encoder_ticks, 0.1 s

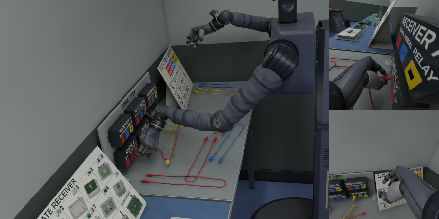R joints 35 74 -19 128 54 -59 83, 533 -277 385, 41 52 -75, 89 -40 21, 13, tips 15 27 124, 15 66 126, 6 44 74, -10 40 66, -21 39 60. L joints 40 2 -28 54 -34 -89 145, 687 271 65, 63 21 -74, 33 -94 1, 0, tips 9 -39 124, 16 -57 127, 6 -46 62, -10 -43 56, -22 -42 51. Torso joints 757. Base. Camera -3 1568 953, 34 -84 -43, -94 -30 -15
2447,2886,1826,3505,2667,1374,2987,13,15,27,124,15,66,126,6,44,74,-10,40,66,-21,39,60,2506,2076,1733,2665,1664,1037,3701,0,9,-39,124,16,-57,127,6,-46,62,-10,-43,56,-22,-42,51,757,0,0,2048

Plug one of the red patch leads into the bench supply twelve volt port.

2452,2879,1822,3499,2666,1370,2982,13,16,27,125,14,67,126,6,44,74,-10,40,65,-21,39,59,2530,2063,1738,2617,1664,1054,3718,0,20,-69,110,22,-24,109,6,-46,62,-10,-43,56,-21,-42,51,757,0,0,2048
